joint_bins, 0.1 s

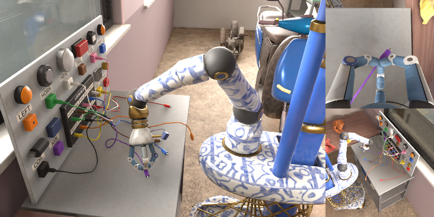R joints -59 38 -57 112 66 75 -81, 423 235 42, -18 49 -85, 66 70 27, 1, tips 0 -9 132, 9 4 129, -5 5 133. Torso joints 420. Base. Camera 264 972 742, 11 -85 -51, -99 -13 1

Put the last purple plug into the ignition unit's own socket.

128 128 128 128 128 128 128 0 128 129 128 128 128 128 129 128 128 128 128 128 128
